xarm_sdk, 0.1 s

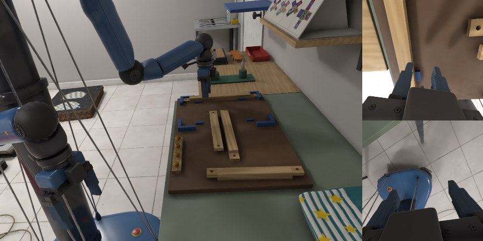R 278 -245 107, 15 0 -99, 0 -100 0, 94. L 358 502 73, 0 1 -100, 8 -100 -1, 37. Base. Camera 689 -564 555, -35 80 -48, 93 36 -9
right.set_servo_cartesian([278.1, -244.7, 107.0, -180.0, -8.7, -0.1])
right.set_gripper_position(850)
left.set_servo_cartesian([357.5, 502.0, 72.7, -179.6, 0.0, 4.4])
left.set_gripper_position(337)
base.move(0.0, 0.0, 0.0)

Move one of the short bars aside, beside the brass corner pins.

right.set_servo_cartesian([278.2, -244.6, 107.0, -179.9, -8.7, -0.1])
left.set_servo_cartesian([365.3, 485.3, 73.4, -179.6, 0.0, -4.6])
left.set_gripper_position(318)
base.move(0.0, -0.1, 0.0)
